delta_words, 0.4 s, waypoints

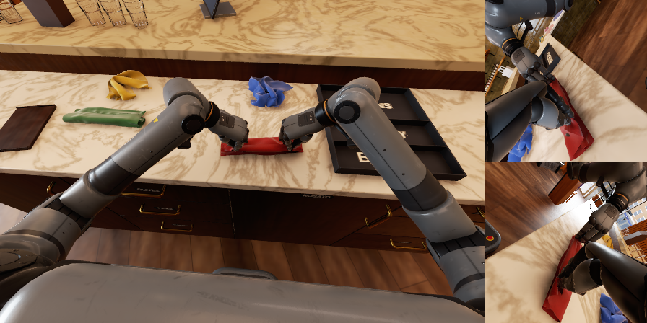R 147 459 374, 3 97 24, -100 3 0, 0, tips 16 39 124, 24 51 125, 6 50 125, -13 47 121. L -24 460 371, 1 97 25, -100 -1 5, 0, tips 13 -44 124, 24 -51 125, 6 -51 126, -13 -48 121. Base. Head 5 56. Camera 510, 0 83 56, 100 0 0

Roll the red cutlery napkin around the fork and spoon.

R down 4 near 2 tipnear 1t506532485i498481491m500490494r500500500 L down 4 near 2 tipnear 1t508470486i498519492m500512493r500500500 B499500500
